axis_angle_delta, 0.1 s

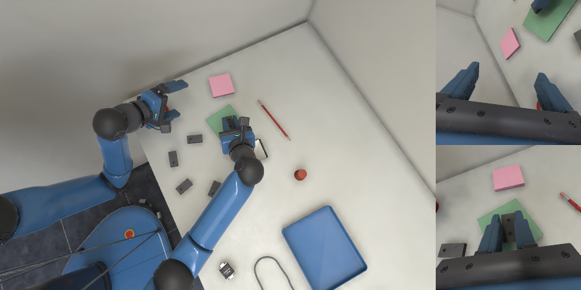R 655 306 48, 14 82 -56, 98 -17 0, 24. L 528 401 123, 77 29 -57, -47 -35 -81, 94. Camera 505 45 817, 11 26 -96, 92 -38 0

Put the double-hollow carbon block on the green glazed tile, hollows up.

right position: -0.5 1.2 -1.5; rotation: 0.14 -0.03 -0.99 1.2; gripper: 1.8
left position: 0.0 0.0 0.0
